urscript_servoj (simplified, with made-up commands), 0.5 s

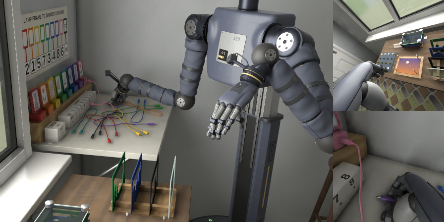R joints 1 5 65 95 -27 -62 84, 224 -705 1, 36 -35 -86, -69 -72 0, 8, tips 17 31 107, 18 64 108, 6 43 74, -10 42 64, -22 39 58. L joints 17 45 2 139 45 -107 33, 423 291 260, 0 0 -100, -100 0 0, 96, tips 15 12 123, 21 -106 124, 4 -106 125, -13 -107 122, -28 -104 102. Torso joints 754. Base. Camera 1150 934 646, -59 -74 -34, -79 61 5
right: servoj([0.0188, 0.0903, 1.1326, 1.6574, -0.4693, -1.0891, 1.4623])
right: rq_move(235)
right: set_thumb([0.017, 0.031, 0.107])
right: set_index([0.018, 0.064, 0.108])
right: set_middle([0.006, 0.043, 0.074])
right: set_ring([-0.010, 0.042, 0.064])
right: set_little([-0.022, 0.039, 0.058])
left: servoj([0.2988, 0.7786, 0.0318, 2.4291, 0.7799, -1.8735, 0.5726])
left: rq_move(0)
left: set_thumb([0.015, 0.012, 0.123])
left: set_index([0.021, -0.106, 0.124])
left: set_middle([0.004, -0.106, 0.125])
left: set_ring([-0.013, -0.107, 0.122])
left: set_little([-0.028, -0.104, 0.102])
set_torso([0.754])
set_base([0.000, 0.000, 0.0000])

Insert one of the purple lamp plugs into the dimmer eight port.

right: servoj([-0.0077, 0.0565, 1.1489, 1.7945, -0.4324, -1.1707, 1.4033])
right: set_index([0.018, 0.063, 0.108])
right: set_middle([0.006, 0.043, 0.073])
right: set_ring([-0.010, 0.041, 0.065])
right: set_little([-0.022, 0.039, 0.059])
left: servoj([0.3003, 0.7784, 0.0300, 2.4287, 0.7793, -1.8740, 0.5731])
set_base([0.000, 0.000, 0.0004])
